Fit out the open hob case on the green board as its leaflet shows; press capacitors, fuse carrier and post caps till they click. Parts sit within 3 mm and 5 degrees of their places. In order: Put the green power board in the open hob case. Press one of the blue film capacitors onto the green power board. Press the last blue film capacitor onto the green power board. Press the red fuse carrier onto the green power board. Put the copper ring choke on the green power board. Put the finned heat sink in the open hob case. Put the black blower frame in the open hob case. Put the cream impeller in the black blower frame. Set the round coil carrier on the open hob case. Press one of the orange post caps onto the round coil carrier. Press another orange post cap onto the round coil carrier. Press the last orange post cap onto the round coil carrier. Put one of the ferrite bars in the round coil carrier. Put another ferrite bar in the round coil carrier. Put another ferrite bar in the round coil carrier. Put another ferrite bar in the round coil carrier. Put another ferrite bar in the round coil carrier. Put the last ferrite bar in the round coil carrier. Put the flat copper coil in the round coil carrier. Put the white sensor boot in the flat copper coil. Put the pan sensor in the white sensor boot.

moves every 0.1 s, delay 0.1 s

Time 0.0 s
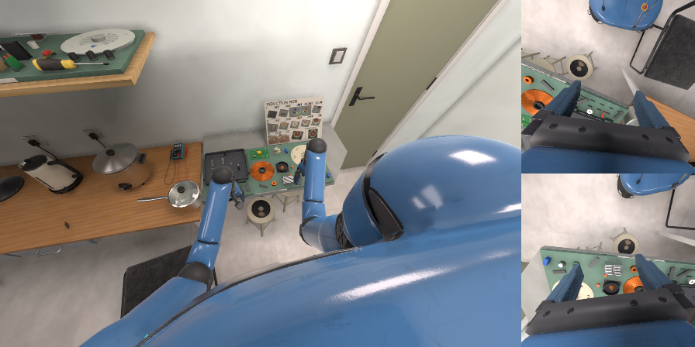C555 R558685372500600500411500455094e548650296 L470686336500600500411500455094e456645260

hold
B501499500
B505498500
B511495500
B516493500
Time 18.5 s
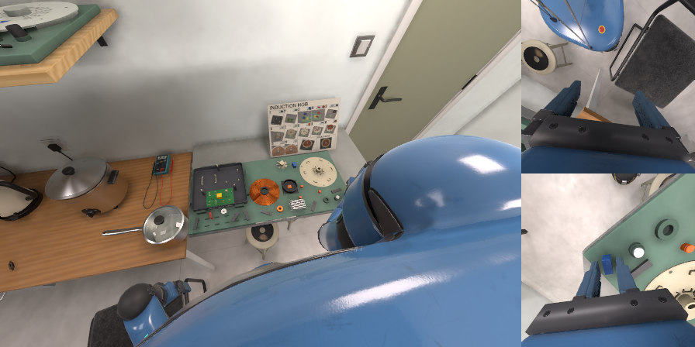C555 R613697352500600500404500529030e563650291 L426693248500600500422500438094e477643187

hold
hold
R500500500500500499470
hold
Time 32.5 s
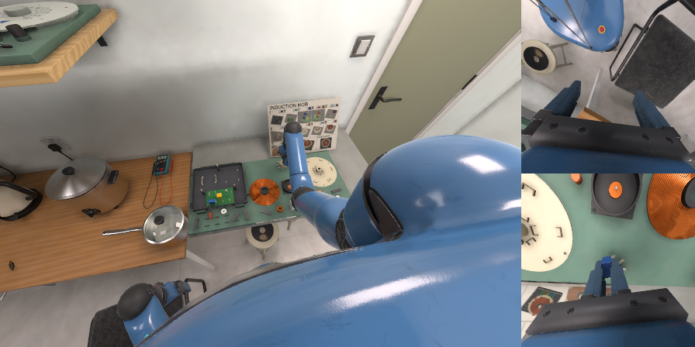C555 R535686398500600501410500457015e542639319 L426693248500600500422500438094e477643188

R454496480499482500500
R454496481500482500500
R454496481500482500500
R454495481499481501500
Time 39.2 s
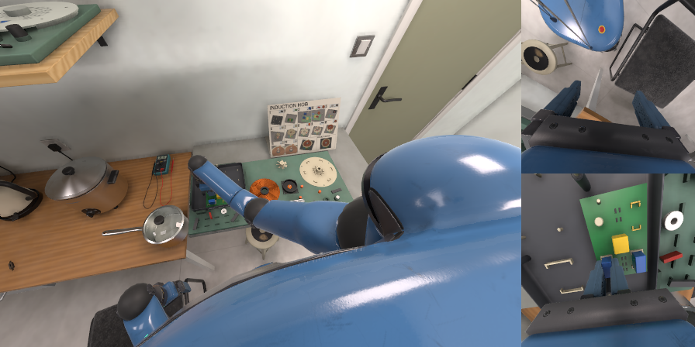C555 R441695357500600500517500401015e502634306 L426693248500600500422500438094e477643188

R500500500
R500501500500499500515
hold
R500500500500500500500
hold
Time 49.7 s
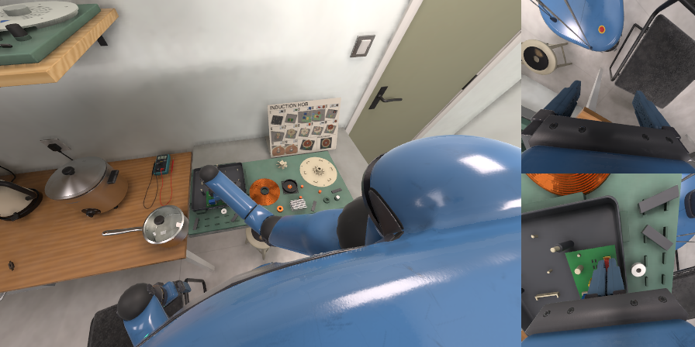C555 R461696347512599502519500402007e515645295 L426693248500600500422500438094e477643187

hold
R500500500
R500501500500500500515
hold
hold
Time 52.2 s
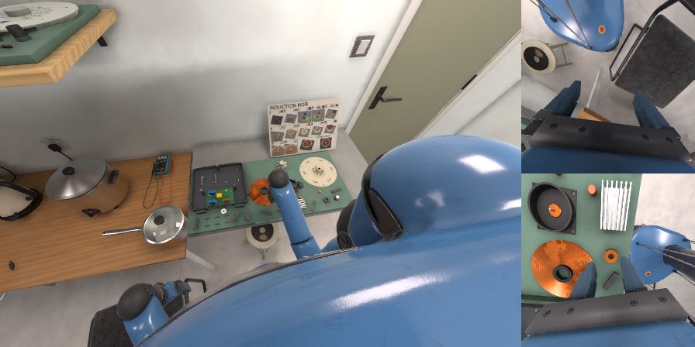C555 R525688338511599505542500409044e547654265 L426693248500600500422500438094e477643188

hold
hold
hold
R500503499500500501500
R500506499499500502500
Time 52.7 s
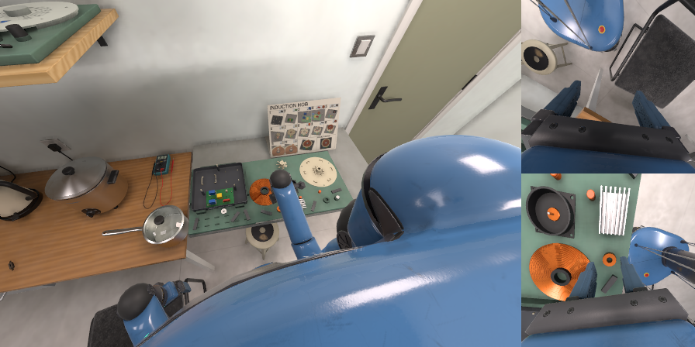C555 R526688338511599505543500410044e547654264 L426693248500600500422500438094e477643188

R500511499498500505500
R499516499497500507500
R499519499497500506500
R499519499498500504500
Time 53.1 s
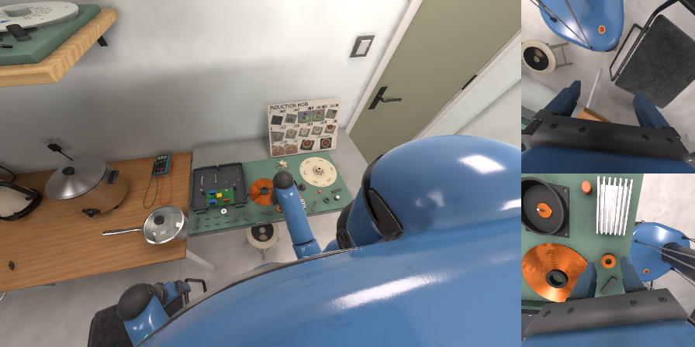C555 R526693338504600502543500410044e547654263 L426693248500600500422500438094e477643188

R499515499
R500509500500500501500
R500504500
R500501500
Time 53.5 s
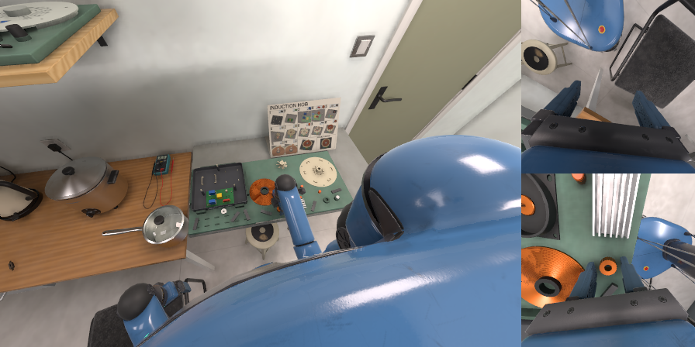C555 R526700337500600500543500410044e547654262 L426693248500600500422500438094e477643188

hold
R500500500500500500460
R500500500500500500460
R500500500500500500460
R500500500500500500462
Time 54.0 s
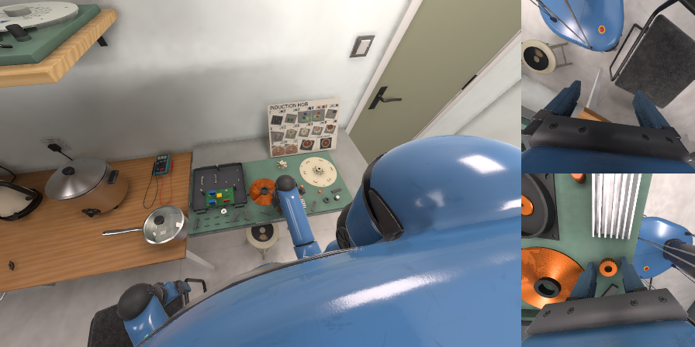C555 R526700337500600500543500410038e547654261 L426693248500600500422500438094e477643188

hold
hold
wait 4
R500494500
R498487501
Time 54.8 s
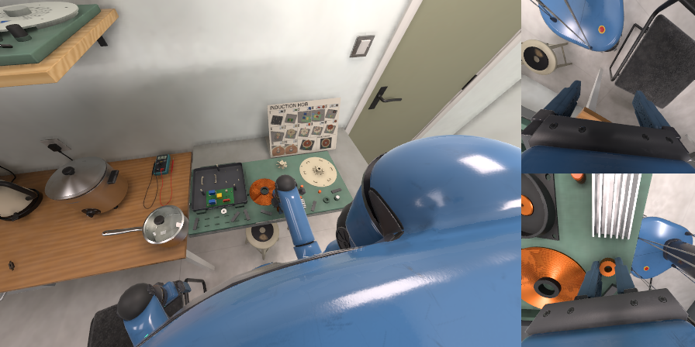C555 R526700337500600500543500410027e547654261 L426693248500600500422500438094e477643188

R487481505
R475479508
R463481513
R454485516
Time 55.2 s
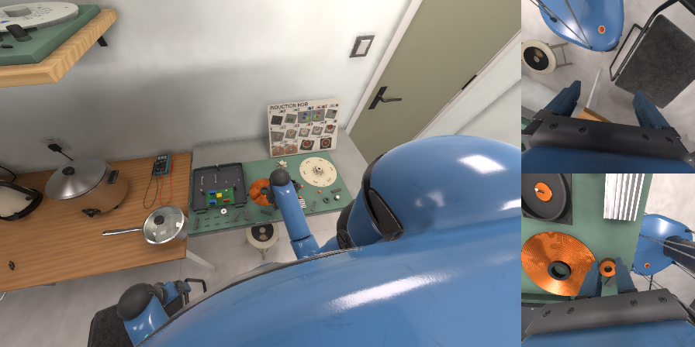C555 R518692340500600500543500410027e546654266 L426693248500600500422500438094e477643188

R450488517
R450489518501500501500
R450489518
R450489517
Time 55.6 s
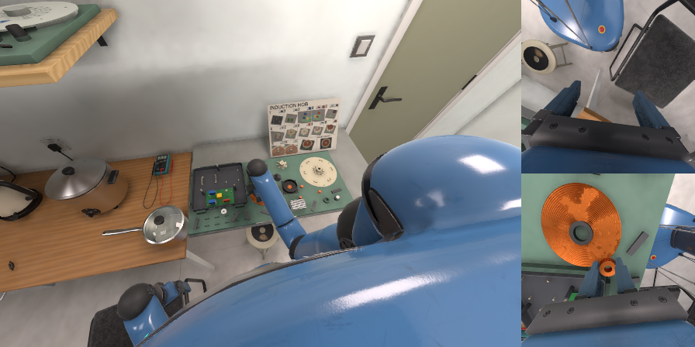C555 R496686347500600501543501410027e538653281 L426693248500600500422500438094e477643187

R450489517
R450490517
R451491517499500500500
R452495516
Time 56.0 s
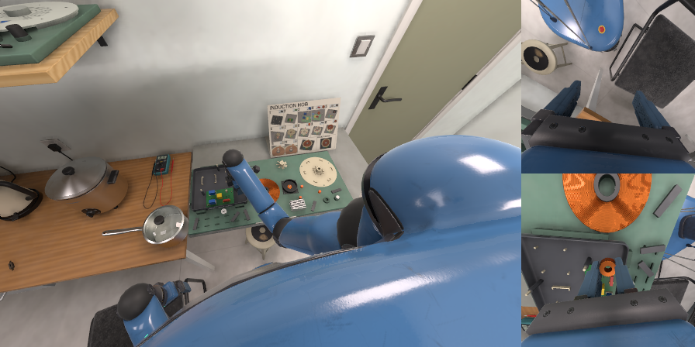C555 R474682355500600500543500410027e525648294 L426693248500600500422500438094e477643187

R461507513
R472519510
R485520505
R496514502
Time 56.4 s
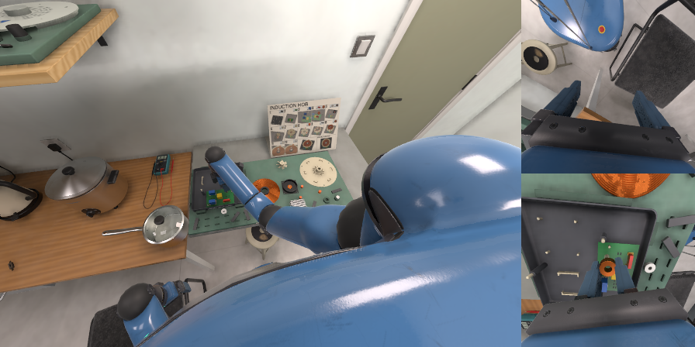C555 R458687360501600499543499410027e513641303 L426693248500600500422500438094e477643187

R501508500
hold
hold
hold
R501503500
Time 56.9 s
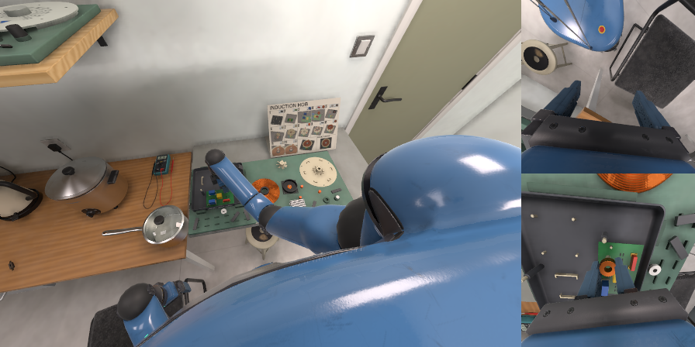C555 R458689360500600500543500410027e513642303 L426693248500600500422500438094e477643188

R502506500
R502507499
R501506499
R500505500
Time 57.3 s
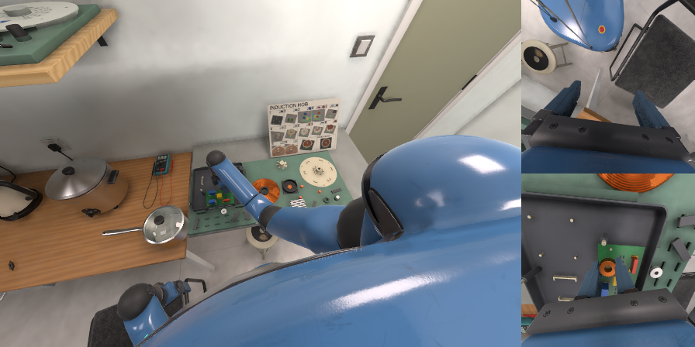C555 R459692360500600500543500410027e514642302 L426693248500600500422500438094e477643187

R499503500
R500502500
hold
hold
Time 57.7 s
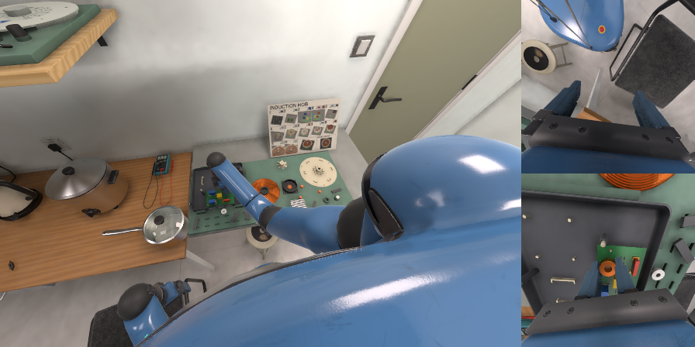C555 R459693360500600500543500410027e514642302 L426693248500600500422500438094e477643188

hold
R500503500
R500507500
R500508500
R500507500500500500517
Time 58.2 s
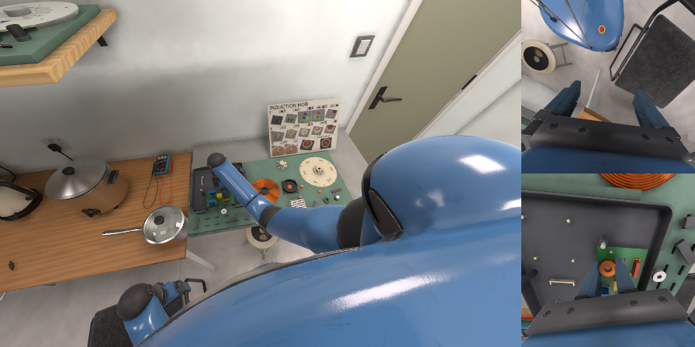C555 R459695360500600500543500410027e514642302 L426693248500600500422500438094e477643188

R500504500
hold
hold
hold
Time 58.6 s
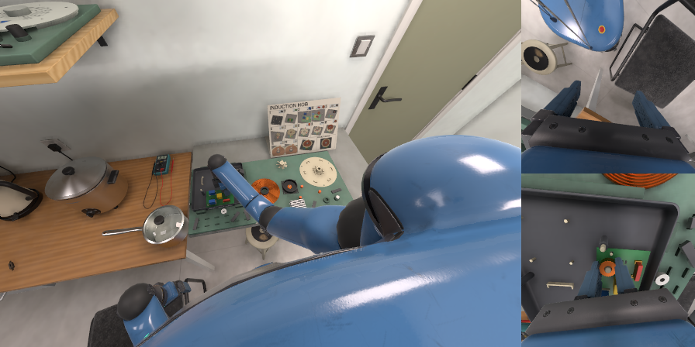C555 R459697360500600500543500410027e514642302 L426693248500600500422500438094e477643188

hold
hold
hold
R500494500
R500487500
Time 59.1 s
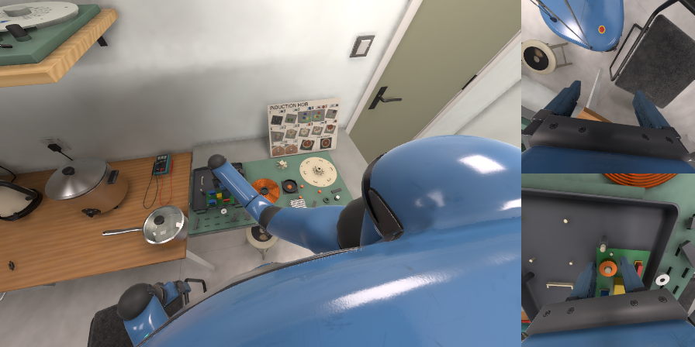C555 R459697360500600500543500410044e514642302 L426693248500600500422500438094e477643188

R502476499
R507467498500500500515
R520466496501501499500
R534471494502503498500
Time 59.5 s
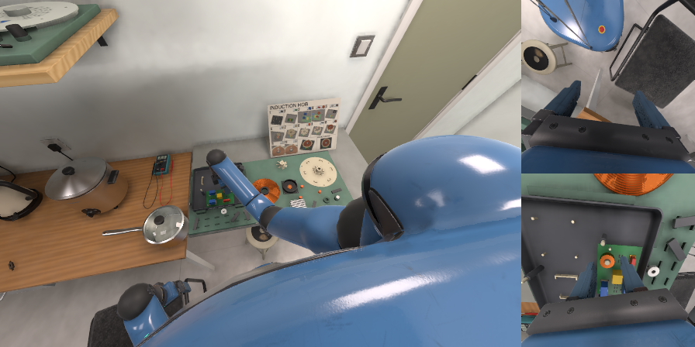C555 R460687360500600500543500410044e514642302 L426693248500600500422500438094e477643187

R544484491504504499500
R550497491505505500500
R552504490505505499500
R553505490505505497500
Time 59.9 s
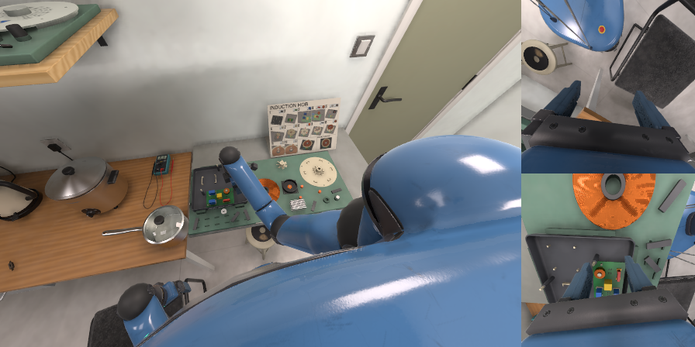C555 R478679356501600506538505408059e525648295 L426693248500600500422500438094e477643188

R553505489504505496500
R553505489502505496500
R552505489501505495500
R553506489501505494500
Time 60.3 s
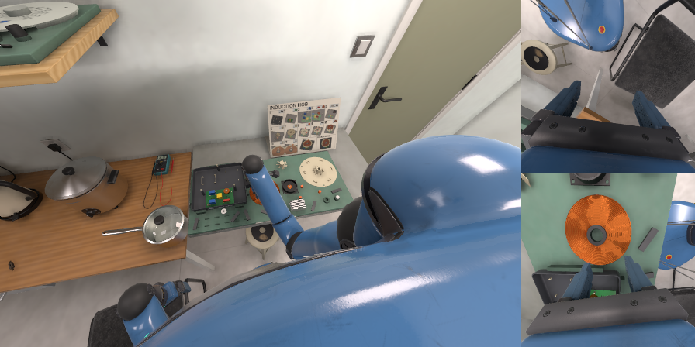C555 R501681352505599511531509405059e537653282 L426693248500600500422500438094e477643188

R553506489500505494500
R553505489499505494500
R553505488498505493500
R552505488497505493500
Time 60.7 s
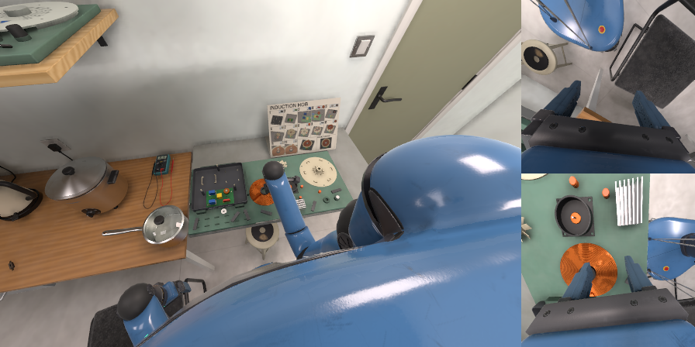C555 R524683347514598511524507403059e544654272 L426693248500600500422500438094e477643188

R547506489497504494500
R540507491497503495500
R527507494498502497500
R515507497499501498500
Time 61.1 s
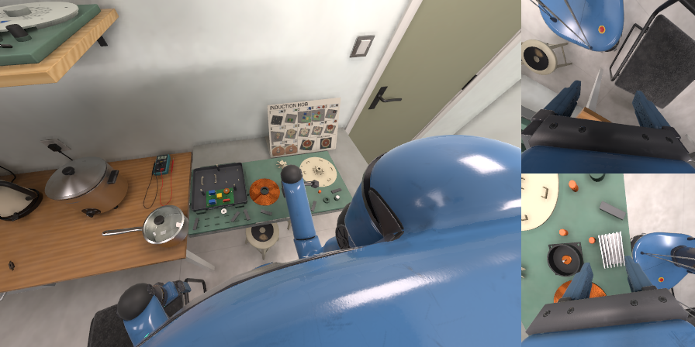C555 R544686343522597506519501402059e546654265 L426693248500600500422500438094e477643188

hold
R502501499
hold
R500500500
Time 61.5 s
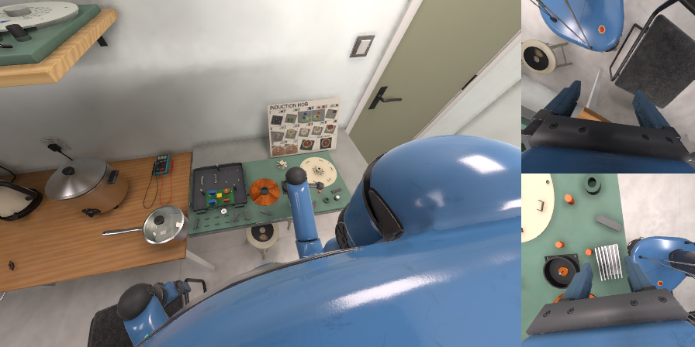C555 R548688342524597505518500402059e546654263 L426693248500600500422500438094e477643188

R500501501
R500505500
R500509499
R500515499
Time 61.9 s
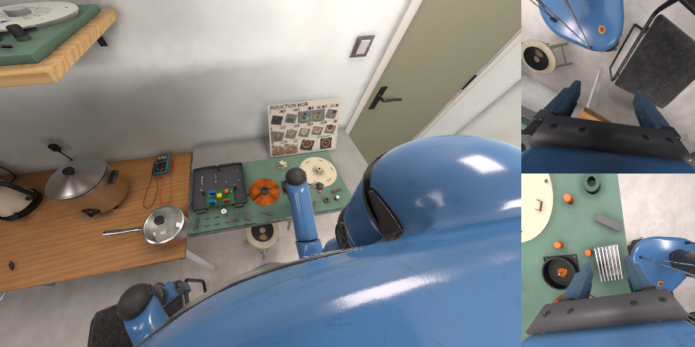C555 R548689342524597505518500402059e546654263 L426693248500600500422500438094e477643188

R501519499
R501516500
R500511500
hold
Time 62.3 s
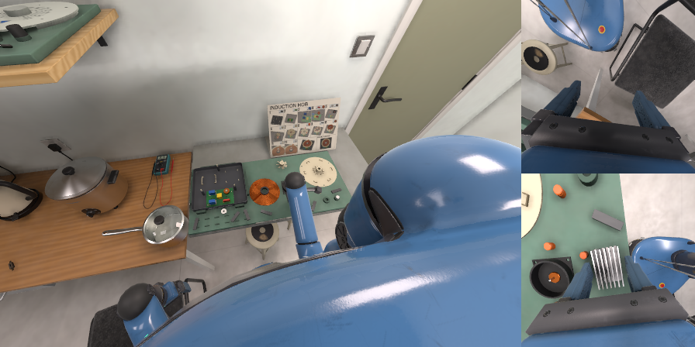C555 R549696342524597505518500402059e546654261 L426693248500600500422500438094e477643188

hold
hold
R500500500500500500460
R500500500500500500460
R500500500500500500460
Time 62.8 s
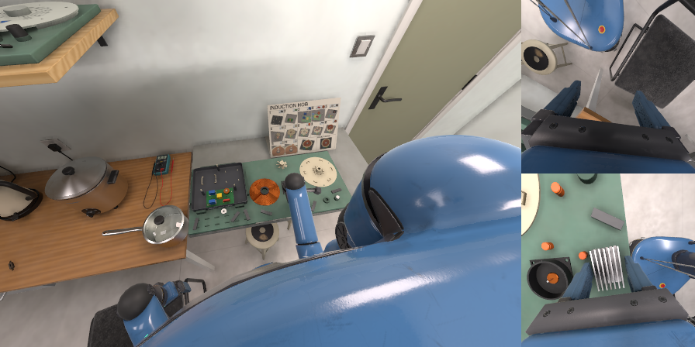C555 R548697342524597505518500402059e546654261 L426693248500600500422500438094e477643188

R500500500500500500460
R500500500500500500490
R500500500500500500490
R500500500500500500490
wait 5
R500494500
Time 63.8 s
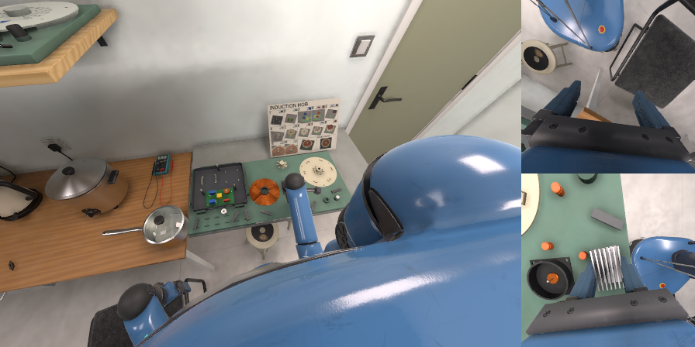C555 R548697342524597505518500402044e546654261 L426693248500600500422500438094e477643188

R499486500501501500500
R494475503503505501500
R486467506506511503500
R472470510509521506500
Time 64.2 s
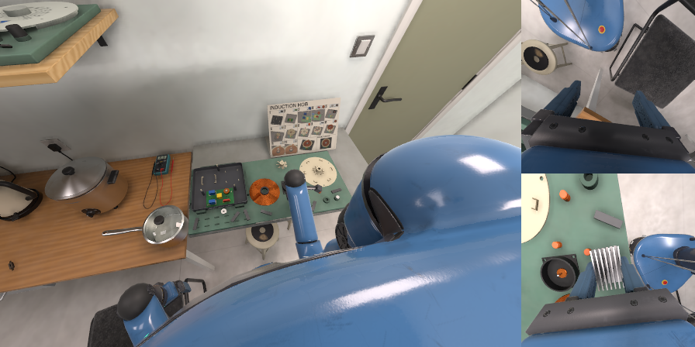C555 R546689342523597507513504401044e546654262 L426693248500600500422500438094e477643188

R460478514511529509500
R455487516509533511500
R453494516507535512500
R453496516505535512500
